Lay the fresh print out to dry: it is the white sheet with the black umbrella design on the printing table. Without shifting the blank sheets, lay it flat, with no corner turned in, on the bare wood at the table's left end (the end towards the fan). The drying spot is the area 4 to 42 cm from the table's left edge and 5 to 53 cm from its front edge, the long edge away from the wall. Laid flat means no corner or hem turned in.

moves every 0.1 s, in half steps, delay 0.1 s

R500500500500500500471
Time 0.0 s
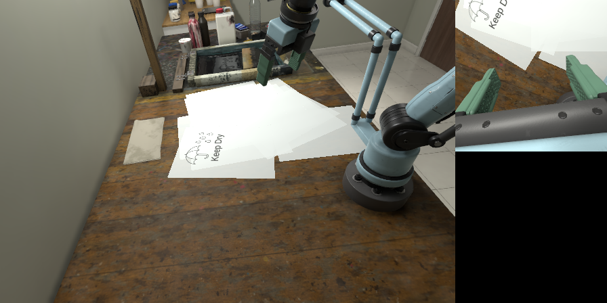C543 R523570389481595526580499560094

R491512499498504505500
R476530498492508513500
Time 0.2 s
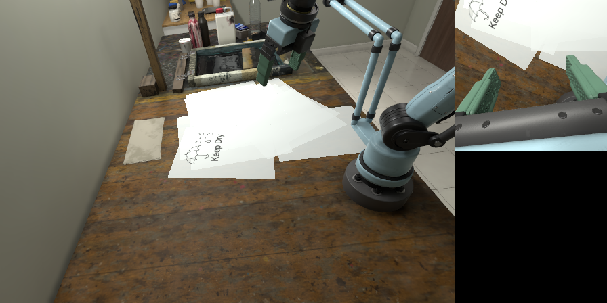C543 R523570389481595526580499560094

R456558496483516525500
R440584493469522532500
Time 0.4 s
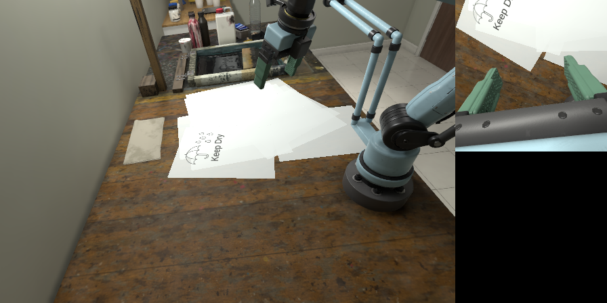C543 R521573389478594525581503558089

R433602489456526532500
R434612487445526525500
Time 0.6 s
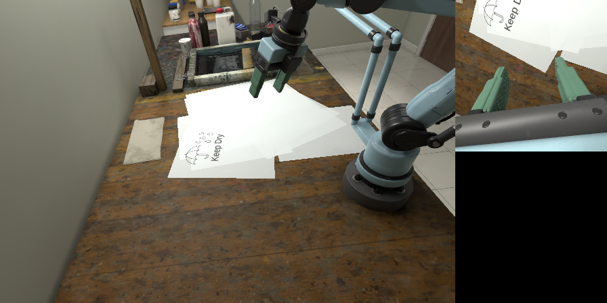C543 R514583388468594515585521549065

R442612486443526511500
R453610486442524497500
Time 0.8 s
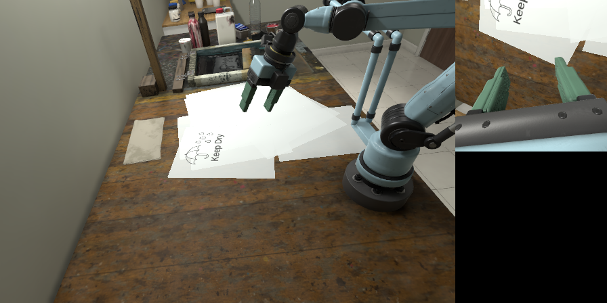C543 R507594386461592500586536535065

R464606487444522485500
R473602488451520474500
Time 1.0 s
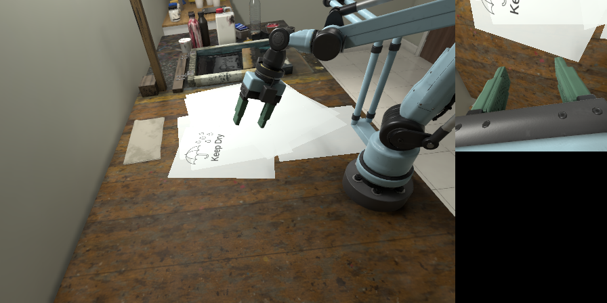C543 R504603385462592489589540524065

R480600490457518468500
R485602493465518459500
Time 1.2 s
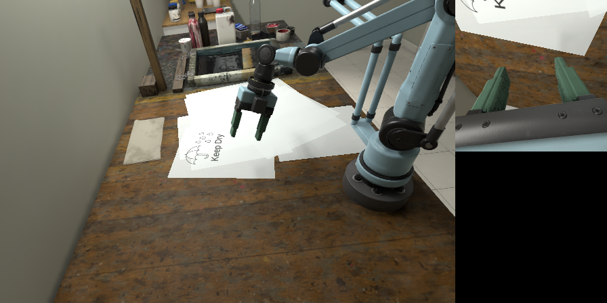C543 R501613384468591475593536511065

R489604493471520453500
R492588496481516456500
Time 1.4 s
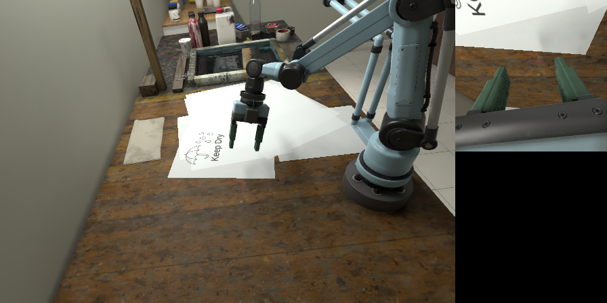C543 R499625383481591463598521499065

R496564499490512465500
R498534501498506482500
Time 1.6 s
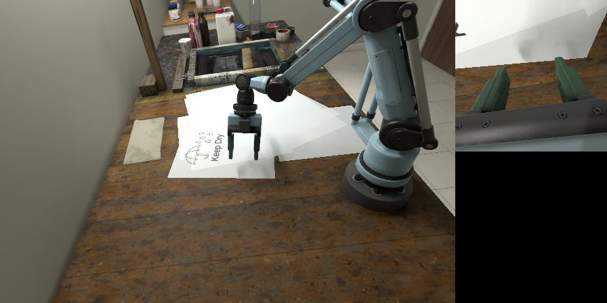C543 R498634383492590458600506493065

R500514500499502492500
hold
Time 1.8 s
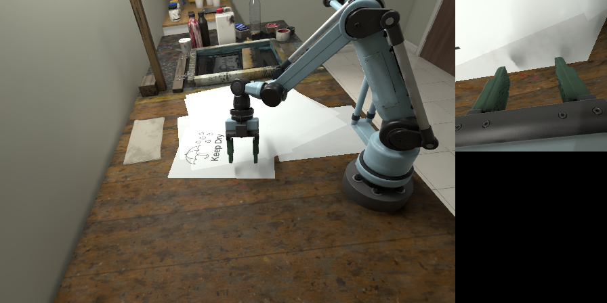C543 R498637383496590458600500491065

hold
R509510490
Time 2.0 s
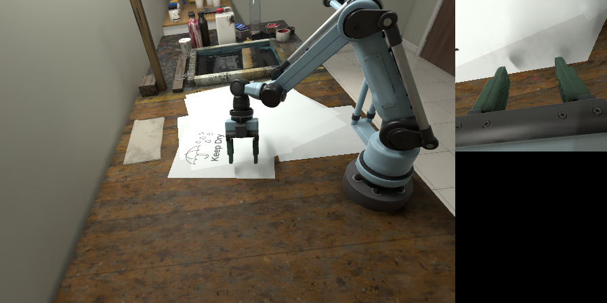C543 R498637383497590457600499491065

R516522484
R514526485
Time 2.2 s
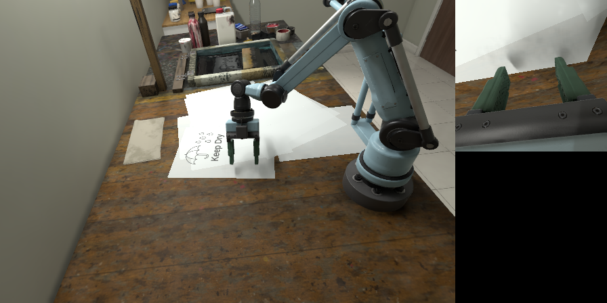C543 R499638382497590457600499491065

R506522494
R502516499
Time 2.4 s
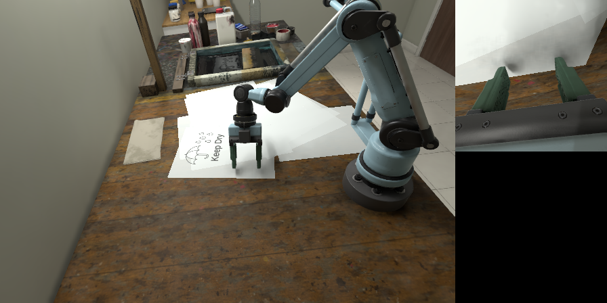C543 R500640380497590457600500491065

R500512500
hold
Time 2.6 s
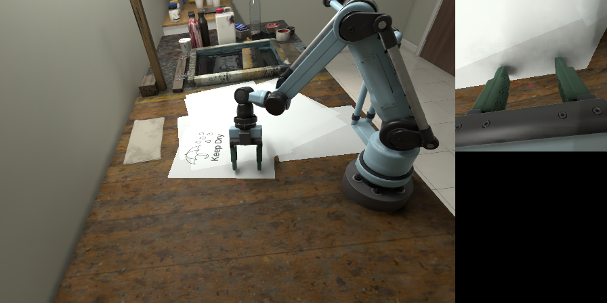C543 R501642380497590457600500491065

hold
hold
hold
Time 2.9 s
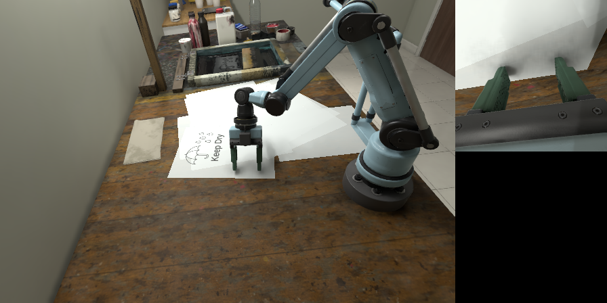C543 R501642380496590457600500491065

hold
R499502496500502500500
R499502492500504500500
R499502484500508500500
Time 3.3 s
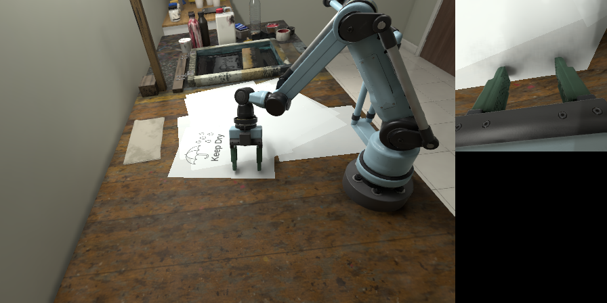C543 R501642380496590457600500491065

R497502478500510500500
R496502470500512500500
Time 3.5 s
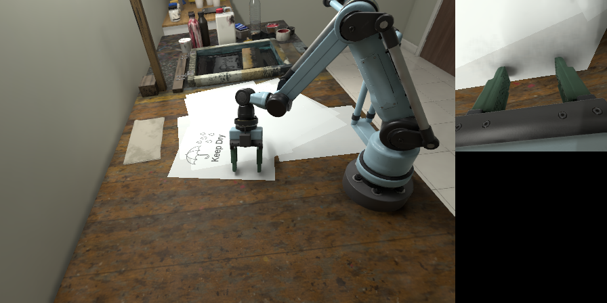C543 R500642378495590458599500487065

R497502465500514500500
R495502461500518500500
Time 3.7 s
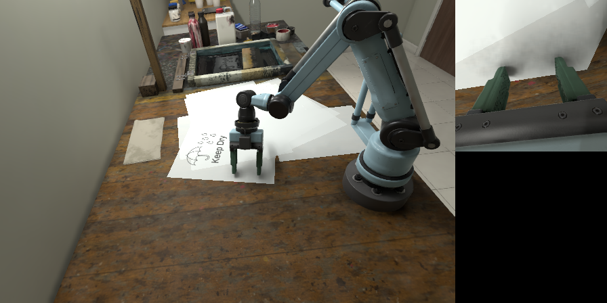C543 R500642375493590458599500483065

R497502459500520500500
R496502457500520500500
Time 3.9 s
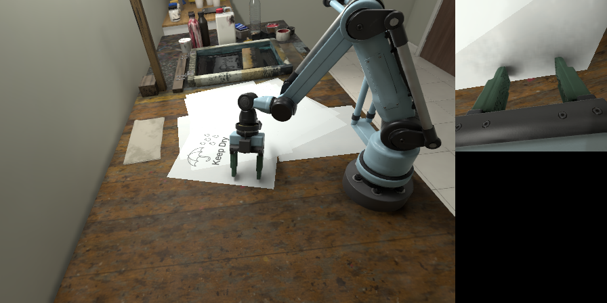C543 R500642372490591459597500477065

R496502457500520500500
R496502457500518500500
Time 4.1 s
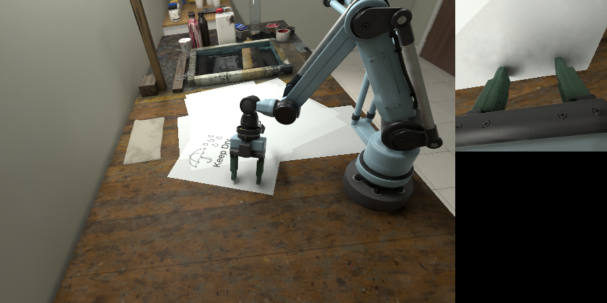C543 R499642368488591460596500471065

R498502456500518500500
R498502456500520500500
